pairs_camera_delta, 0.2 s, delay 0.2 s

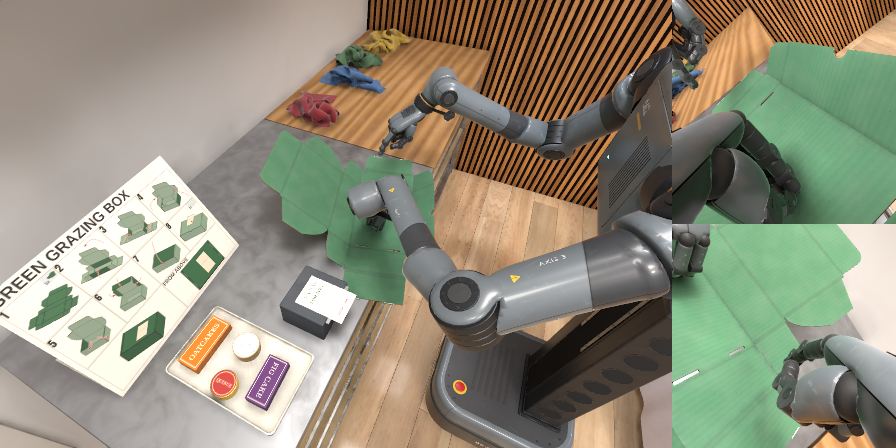R 201 -241 1089, 4 60 80, -99 14 -5, 0, tips 35 77 94, 30 110 120, 6 40 64, -13 37 60. L 119 7 981, 0 66 75, -37 70 -61, 0, tips 14 -38 121, 24 -48 124, 6 -50 124, -13 -52 121. Base. Camera 1555, -1 -67 -75

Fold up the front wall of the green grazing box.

R: position x=-53 y=+0 z=+41 rotation rx=+4.9 ry=+13.3 rz=+8.4 thumb thumb_x=+0 thumb_y=+0 thumb_z=+0 index index_x=+0 index_y=+0 index_z=+0 middle middle_x=+0 middle_y=+0 middle_z=+0 ring ring_x=+0 ring_y=+0 ring_z=+0 | L: position x=+2 y=+7 z=+4 rotation rx=-0.5 ry=+0.2 rz=-0.3 thumb thumb_x=+0 thumb_y=+0 thumb_z=+0 index index_x=+1 index_y=-5 index_z=+2 middle middle_x=+0 middle_y=-1 middle_z=+1 ring ring_x=-1 ring_y=-1 ring_z=+0 | base forward=+0 left=+0 turn_left=+0.0
